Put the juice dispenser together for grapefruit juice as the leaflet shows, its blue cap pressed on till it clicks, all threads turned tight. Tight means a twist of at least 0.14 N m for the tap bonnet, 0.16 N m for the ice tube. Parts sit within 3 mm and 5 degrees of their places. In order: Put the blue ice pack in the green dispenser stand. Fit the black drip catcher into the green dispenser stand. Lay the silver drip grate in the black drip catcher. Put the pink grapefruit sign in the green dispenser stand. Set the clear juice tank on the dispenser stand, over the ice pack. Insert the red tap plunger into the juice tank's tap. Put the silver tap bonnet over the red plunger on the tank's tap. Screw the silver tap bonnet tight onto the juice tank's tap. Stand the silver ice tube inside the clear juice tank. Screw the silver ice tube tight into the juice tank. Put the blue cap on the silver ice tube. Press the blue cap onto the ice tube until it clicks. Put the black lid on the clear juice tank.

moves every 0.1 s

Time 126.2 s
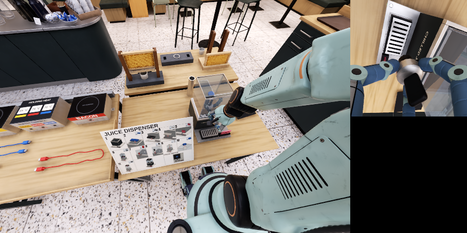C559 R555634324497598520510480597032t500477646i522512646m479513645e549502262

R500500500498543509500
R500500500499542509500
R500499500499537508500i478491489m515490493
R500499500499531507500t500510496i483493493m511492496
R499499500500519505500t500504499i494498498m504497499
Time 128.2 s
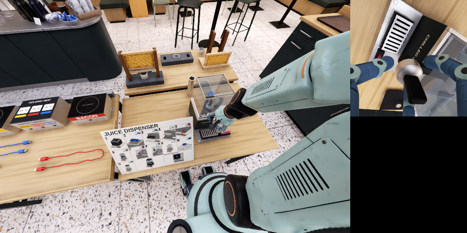C559 R555634324495597523479477595049t500468646i529516646m472517646e549501261

R500500500499482495500
R500500500498495498500t500504500i496498500m503498500
hold
R500500501499500500500t500504500i496498500m503498500
Rt500504500i496498500m503498500
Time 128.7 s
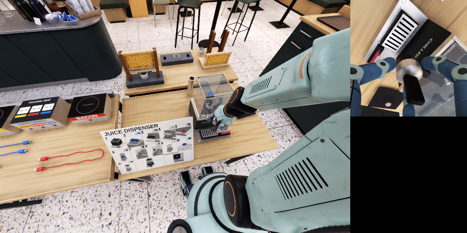C559 R555634324496598520468480593041t500472646i525514646m475515646e549502262

R500500500t500504500i496498500m503498500
Rt500504500i496498500m503498500
Rt500499500i496498500m500499500
Rt500502499i496497498m504497498
Rt500508497i489493495m511493496
Rt500511496i487492493m513492494
R500500500500502501500i487493494
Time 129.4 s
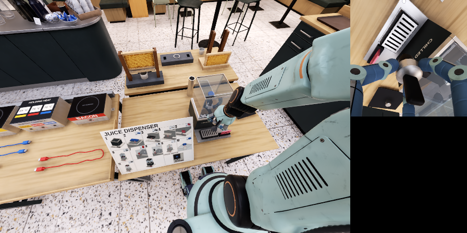C559 R555634324496598520469480593033t500476646i521512646m478513646e549502262

R500500500500513503500
R500500500499525505500i487493494m513493494
R500500500499535507500i486493494m513492495
R500500499499540509500
R500500499498543510500t500510496i485494493m511491495
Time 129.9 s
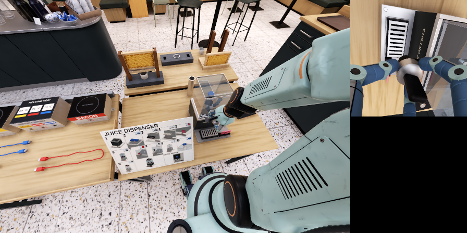C559 R555634324496598521526481595033t500476646i522511647m480514645e549502262

R500500500498542509500
R500500500498538508500i483494492
R500500500499532507500
R500500500500519504500
hold
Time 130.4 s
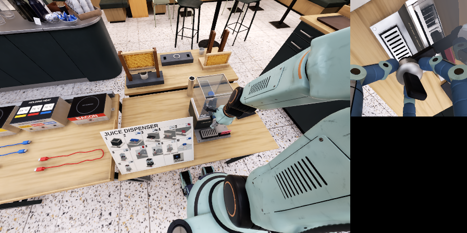C559 R555634324497598520572488568033t500476646i522511647m480513645e549502262

Rt500512495i481493491m511490495
Rt500513494i479492490m512489494
R500499500500500501500m513489494
Rt500514494
Rt500507498i489496496m507494498
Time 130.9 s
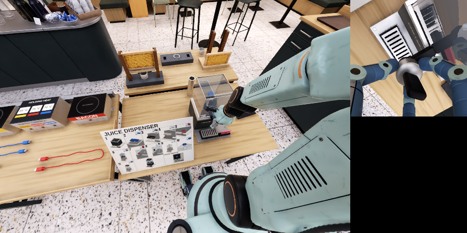C559 R555634324497598520573489568032t500476646i522511647m480513645e549502262

Rt500501500i501500500m501500500
Rt500498500i502501500m498501500
R499500500t500496500i503502500m497502500
Rt500494499i505504499m494503500
Rt500494500m493503501
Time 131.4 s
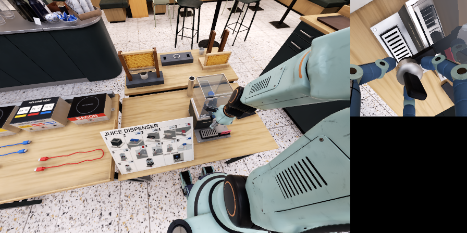C559 R555634324496598520573489568043t500470646i526514646m475516645e549502262

R500500500m496501501
Ri503503500
R500500500501493499500
R500500500503481496500
R500500500504470493500i502502501
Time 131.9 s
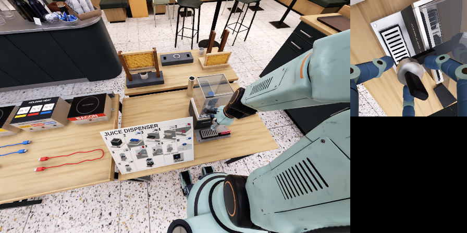C559 R555634324496597522559484580049t500468646i529517646m472516646e549502262

R500500500503462491500i500500501
R500500500502458490500i499499500
R500500500501457490500
R500500500501459490500
R500500500502465492500
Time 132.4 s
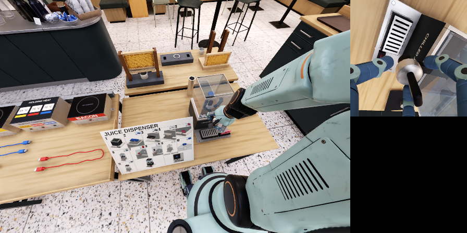C559 R555634324496597523484477596049t500468646i528517646m472516646e549501261

R500500500501476494500
R500500500498489497500
Rt500504500i496498500m503498500
hold
Rt500504500i496498500m503498500
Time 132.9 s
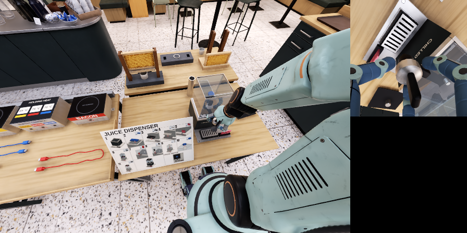C559 R555634324496598521469479593042t500471646i525515646m475515646e549502262

Rt500504500i496497500m503498500
Rt500504500i496497500m503498500
Rt500504500i496497500m503498500
Rt500504500i496498500m499501500
Rt500502500i496498499m503498499
Rt500507497i489494495m511494496
Rt500509496i486492493m515491494
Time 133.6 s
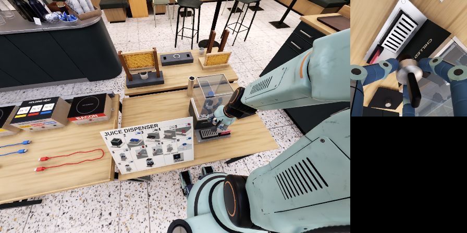C559 R555634324496598521469479593035t500475647i521512647m476514646e549502262

R500500500499507501500t500509496m514492494
R500500500499519504500
R500500500499530507500
R500500500498538508500i487494494m512492495
R500500500498542509500
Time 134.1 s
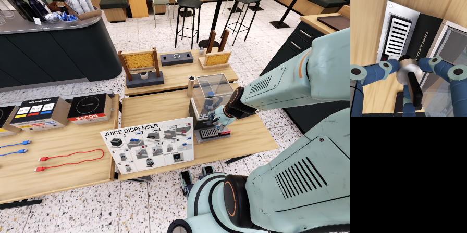C559 R555634324496598520502480598033t500476646i521511646m478514646e549502262

R500500499498543509500
R500500499499540509500
R500500500499535508500i485494493m509491496
R500500500499525506500t500504498i492497497m505496498
R500499500500512503500t500501500i499500500m500500501
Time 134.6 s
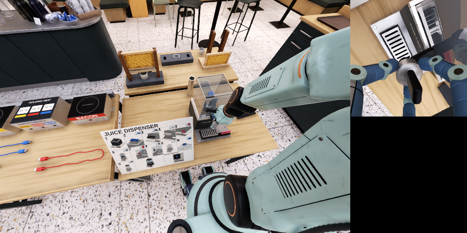C559 R555634324496598520571488570033t500476646i522511647m479513645e549502263

R500499499500503501500t500498500i502501500m498501500
Rt500496500i503502500m496502500
Rt500494500i505504499m494503500
Rt500494500i505504499m494502501
Ri503503500m497501501
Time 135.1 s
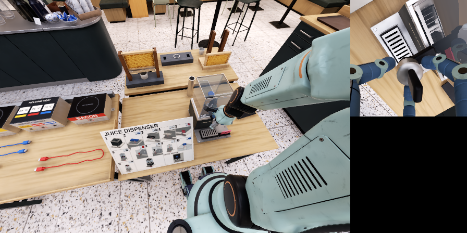C559 R555634324496598520573489568045t500469646i527514646m474516646e549502262

R500500501i502502500
R500500501501493498500i501502500
R500500500503481496500i501502500
R500500500504470494500m499500500
R500500500503462491500
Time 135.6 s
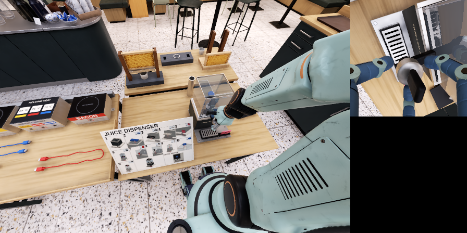C559 R555634324496597523553483583049t500468646i529517646m472517646e549501262

R500500500502458490500i500499500
R500500500502457490500
R500501500502460490500
R500501499501465491500i499500500
R500500500500475494500
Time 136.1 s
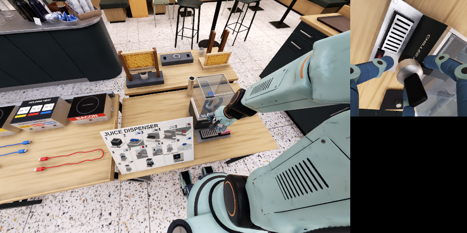C559 R555634324496597523479477595049t500468646i529516646m472517646e549501262

R500500501498489497500
Rt500504500i496498500m504498500
R500500500499500500500
Rt500504500i496498500m504498500
Rt500504500i496498500m504497500
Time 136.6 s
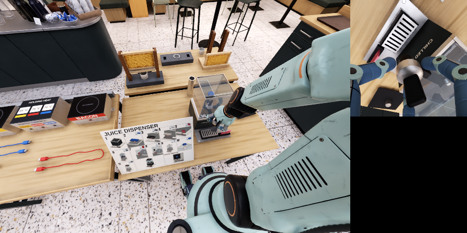C559 R555634324496598521469479593041t500472646i525514646m475515646e549502262

Rt500504500i496498500
Rt500504500i496498500m504497500
Rt500504500i499499500m499500500
Rt500499500i499499499m501499499
Rt500505498i492495496m509495496
Rt500510496i485491493m516491493
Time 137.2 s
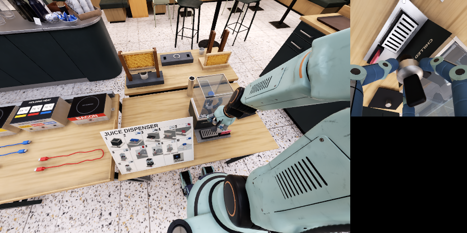C559 R555634324496598521469479593036t500475646i522513646m476514646e549502262

R500500500500507501500i486492494m514492494
R500500500499519504500
R500500500499530507500
R500500500498538508500i486494495
R500500500498542509500
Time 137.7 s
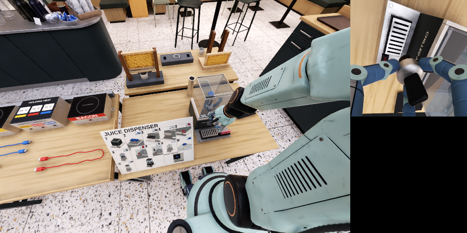C559 R555634324496598520510480598033t500477646i522512646m479513645e549502263

R500500500499543509500
R500500500499541509500i484494493m511492496
R500500500499535508500
R500500500499525506500t500504499i491497497m505496499
R500499500499512503500t500501500i499500500m500501500
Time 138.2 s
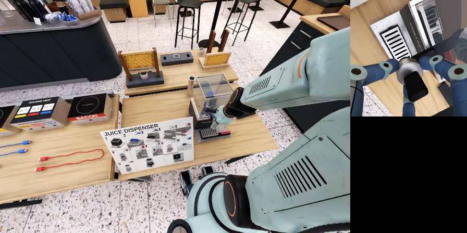C559 R555635324497598520571488569033t500476646i523511647m480512645e549502263

Rt500498500i502501500m498501500
Rt500496500i503503500m496502500
Rt500493499i505504499m494503500
Rt500494500i504504499m494503501
Ri502503499m497501501
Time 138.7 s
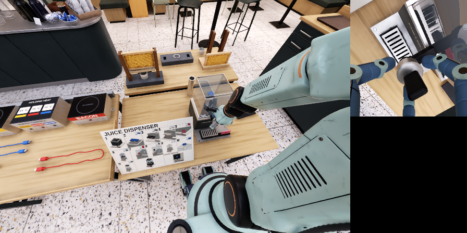C559 R555634324496598520573489568045t500469646i528514647m474516645e549502263

Rm498500501
R500500500501493498500i501502500
R500500500503481496500
R500500500504470494500
R500500500503463492500
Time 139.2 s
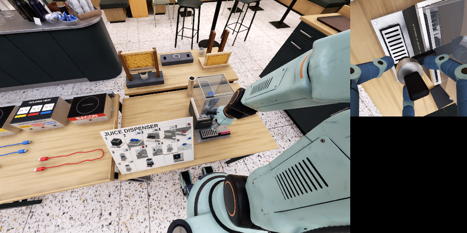C559 R555634324496597522558484580048t500468646i528516646m472516646e549501262

R500501500502458490500
R500501500502457489500
R500500499502460490500
R500500499501465492500
R500500500500476494500
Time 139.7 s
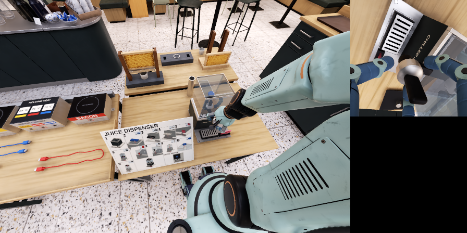C559 R555634324496597523479477595049t500468646i528517646m472516646e549501262

R500500501498489497500
Rt500504500i496498500m504498500
R500500501499500500500
R500500500t500504500m504498500
Rt500504500i496498500m504498500
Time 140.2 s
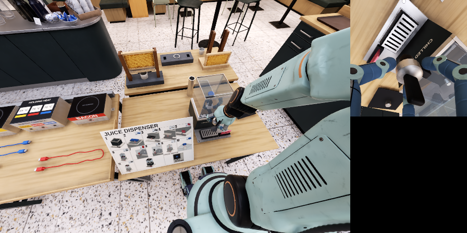C559 R555634324496598521469479593042t500472646i525515646m475514646e549502262

Rt500504500i497498500m504498500
Rt500504500i497498500m501499500
Rt500504500i496498500m499500500
Rt500502499i497498499m505497498
Rt500507497i490494496m513493495
Rt500510496i487492494m516491493
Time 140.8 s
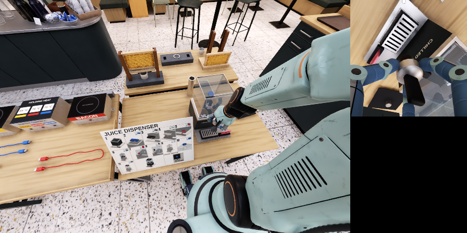C559 R555634324496598520469479593033t500476646i522513646m478513646e549502262

R500500500500507501500
R500500500499519504500
R500500500499530507500i487494494m513492494
R500500500499538508500
R500500500498542509500t500509496
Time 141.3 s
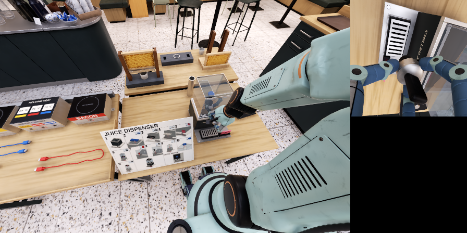C559 R555635324497598520518481596033t500477646i523512646m479513646e549502263

R500500500498544509500
R500500500498540509500
R499500500499535508500i484495493m510492496
R499499500499525506500
R500499500500511503500
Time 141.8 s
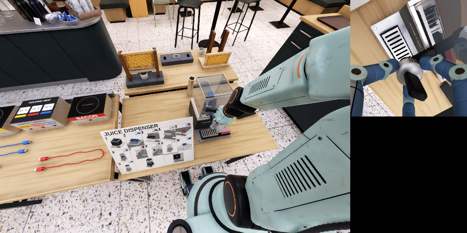C559 R555635324496598519572489568033t500476646i523512646m480512645e549502263

hold
Rt500510496i483495493m511493496
Rt500512495i481494492m513492495
Rt500514494i479493490m515491494
Ri478493490
R499498500m515490494
Rm516490493
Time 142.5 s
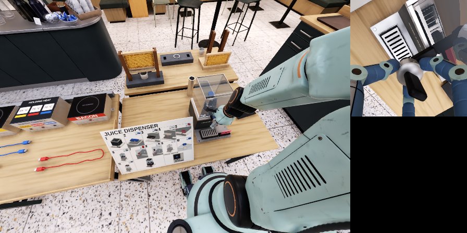C559 R555635324497598520573489568032t500477646i522512646m479512645e549502263

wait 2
Rt500507497i489496495m509495497
Rt500501500i500500501m501500500
Rt500498500i502501500m498501500
Rt500496500i503502500m497502500
Rt500493500i505503499m494503500
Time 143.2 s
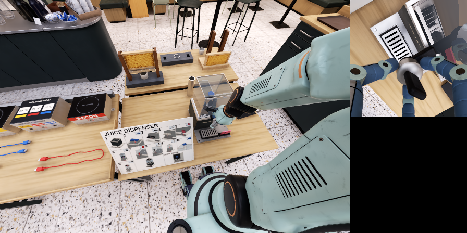C559 R555634324496598520573489568037t500474646i524514647m477513646e549502262

Rt500493500m494504500
Rm497502501
R500500500i502502500m499501501
R500500500501494498500i502502500
R500500500503481496500i502502500
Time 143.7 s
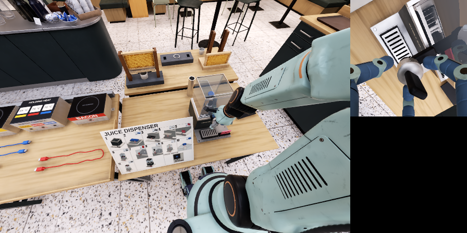C559 R555634324496598520572489568048t500468646i527516646m472516647e549502262

R500500500503469493500
R501500500503462491500i501500500
R500500500502459490500i500499500
R500500499502457490500i499499500
R500501500502459490500
